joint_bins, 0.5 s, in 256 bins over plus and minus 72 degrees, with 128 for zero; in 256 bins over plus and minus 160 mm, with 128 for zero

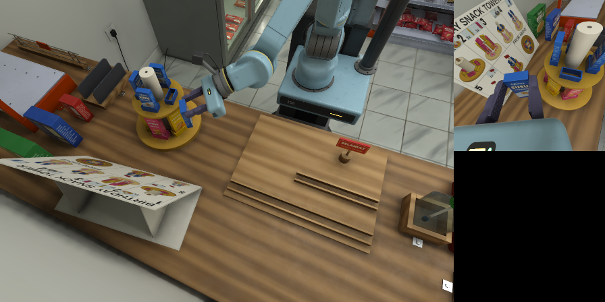R joints -6 16 -27 121 73 -39 149, 541 -262 1087, 54 -77 -34, -81 -59 6, 38. Torso joints 457. Base. Camera 887 39 1604, -42 -25 -87, -40 92 -7

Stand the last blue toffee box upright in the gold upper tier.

124 133 118 122 160 99 128 103 128 128 128 128
